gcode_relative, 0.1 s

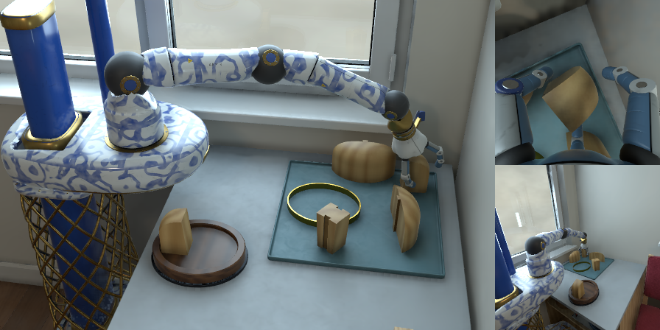R 778 194 69, 36 26 -90, 59 -81 0, 84, tips 0 -50 146, 43 25 146, -44 25 146. Base. Camera 613 -1321 1112, -16 80 -57, 98 18 -2

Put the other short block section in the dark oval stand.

G91 G1 X0.0 Y0.0 Z0.0 A0.0 B0.0 C0.0 S84.1
